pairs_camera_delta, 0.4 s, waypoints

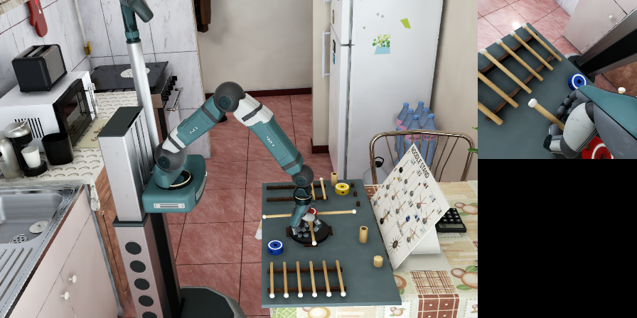R 262 264 1711, 66 67 33, -75 54 38, 12, tips 17 28 106, 17 66 108, 6 44 74. Base. Camera 1192, -8 -87 -50

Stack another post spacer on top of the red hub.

position x=-20 y=-20 z=-10 rotation rx=+0.0 ry=+0.5 rz=+0.2 thumb thumb_x=+0 thumb_y=-1 thumb_z=+0 index index_x=+0 index_y=+0 index_z=+0 middle middle_x=+0 middle_y=+0 middle_z=+0 | base forward=+0 left=+0 turn_left=+0.0
